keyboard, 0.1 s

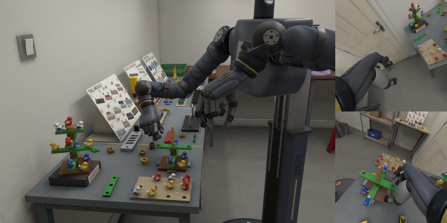R -40 454 1065, 37 93 -4, -12 0 -99, 19, tips 17 23 106, 17 70 108, 6 44 71, -10 41 63, -22 39 57. L 111 243 639, 0 100 0, 100 0 1, 28, tips 14 -25 125, 23 -68 125, 6 -68 125, -10 -40 66, -21 -39 60. Base. Camera 1374, -1 31 95, 100 3 0

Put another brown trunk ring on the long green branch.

R> d2 r5 w16 ring 0 0 1 little 0 0 1
